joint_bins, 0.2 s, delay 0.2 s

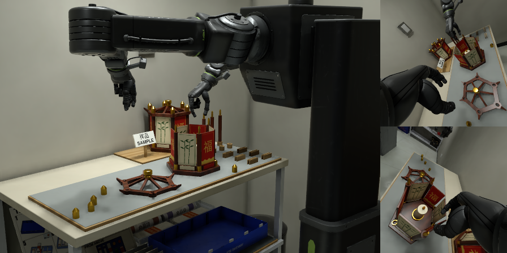R joints 84 32 -99 79 110 -50 -33, 558 -69 202, -10 -4 -99, 30 95 -7, 16, tips 13 19 104, 13 59 106, 5 36 62, -8 33 55, -18 32 50. L joints 117 81 -123 122 91 -45 -2, 450 275 284, 0 0 -100, -76 65 0, 43, tips 12 -11 104, 20 -67 105, 6 -67 105, -8 -34 55, -18 -33 50. Torso joints 822. Base. Camera -704 883 507, 79 -57 -22, -58 -81 0

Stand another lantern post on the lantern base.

137 124 114 137 97 142 189 49 128 128 128 128 128 128 128 128 128 128 128 128 128 128 128 128 128 128 128 128 128 128 137 128 128 128 128 128 128 128 128 128 128 128 128 128 128 128 128 128 128 128
